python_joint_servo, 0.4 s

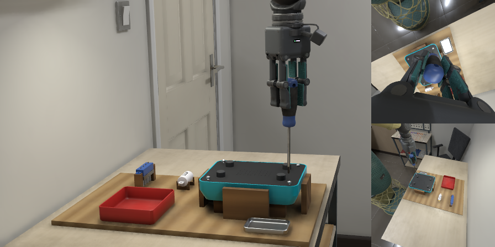R joints 158 9 53 112 -25 -63 106, 506 112 1127, -1 0 -100, 69 72 0, 31. Torso joints 526. Base. Camera 394 1362 1339, 25 -95 -20, -97 -25 -4
arm.servo_j([2.754, 0.155, 0.929, 1.960, -0.443, -1.103, 1.851])
arm.gripper.move(0.031)
torso.move(0.526)
base.move(0.000, 0.000, 0.000)

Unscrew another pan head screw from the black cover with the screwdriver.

arm.servo_j([2.891, 0.043, 0.785, 1.960, -0.242, -1.043, 2.350])
arm.gripper.move(0.022)
